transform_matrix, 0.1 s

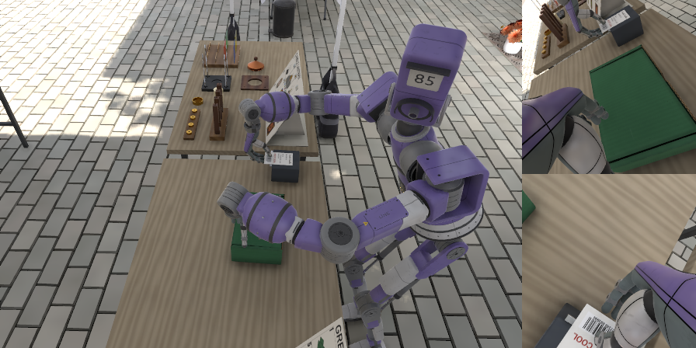R 437 -364 80, -69 15 -71, 69 -15 -71, 25, tips 15 27 124, 21 67 126, 4 67 125, -13 68 122. L 574 60 145, -4 21 -98, 4 98 21, 96, tips 15 12 123, 21 -106 124, 4 -106 125, -13 -107 122. Base. Camera 647 856 1108, -12 -73 -67, -99 14 1
right matrix: 0.215 0.691 -0.690 0.437 0.977 -0.151 0.152 -0.364 0.000 -0.707 -0.707 0.080; gripper: 0.025; thumb: 0.015 0.027 0.124; index: 0.021 0.067 0.126; middle: 0.004 0.067 0.125; ring: -0.013 0.068 0.122
left matrix: -0.998 0.044 -0.045 0.574 0.034 0.977 0.209 0.060 0.053 0.207 -0.977 0.145; gripper: 0.096; thumb: 0.015 0.012 0.123; index: 0.021 -0.106 0.124; middle: 0.004 -0.106 0.125; ring: -0.013 -0.107 0.122
base: 0.000 0.000 0.000

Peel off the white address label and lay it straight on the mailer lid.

right matrix: 0.215 0.690 -0.691 0.438 0.977 -0.152 0.153 -0.365 0.000 -0.708 -0.706 0.080; gripper: 0.023; thumb: 0.015 0.028 0.124; index: 0.021 0.063 0.125; middle: 0.004 0.065 0.125; ring: -0.013 0.065 0.122
left matrix: -0.998 0.044 -0.045 0.575 0.034 0.977 0.209 0.060 0.053 0.207 -0.977 0.145; thumb: 0.015 0.013 0.123; index: 0.021 -0.105 0.124
